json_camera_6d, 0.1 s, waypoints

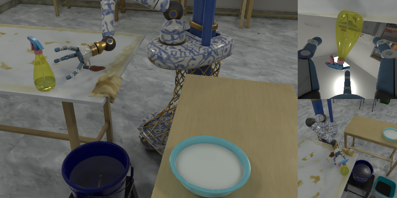R -406 -168 1430, -82 42 -38, 50 22 -84, 138, tips 0 -77 147, 67 39 147, -67 39 147. Camera 1608, -1 -84 -55
{"arm": {"position": [-0.406, -0.168, 1.430], "rotation": [0.270, 0.880, 0.390, 0.502, 0.217, -0.837], "gripper": 0.138, "thumb": [0.000, -0.077, 0.147], "index": [0.067, 0.039, 0.147], "middle": [-0.067, 0.039, 0.147]}}

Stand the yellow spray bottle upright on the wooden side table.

{"arm": {"position": [-0.456, -0.137, 1.402], "rotation": [0.276, 0.878, 0.391, 0.500, 0.217, -0.839], "gripper": 0.126, "thumb": [0.000, -0.072, 0.147], "index": [0.061, 0.035, 0.147], "middle": [-0.061, 0.035, 0.147]}}
